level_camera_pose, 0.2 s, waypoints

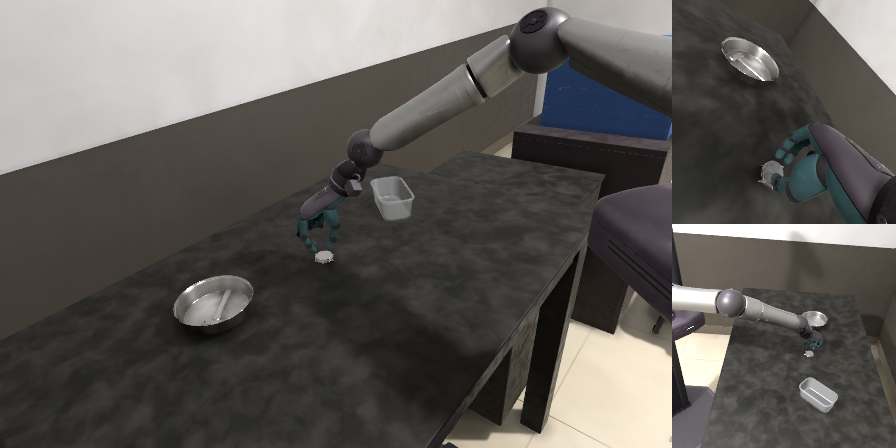R -79 493 809, 1 100 0, -100 1 3, 21, tips 15 29 124, 24 65 125, 6 65 125, -10 40 66, -21 39 59. Camera 537, -5 48 88, 100 9 0
R480623452501600500400501503021t500500500i500500500m500500500r500500500l500500500

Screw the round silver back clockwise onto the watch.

R481623453500600499406500467021
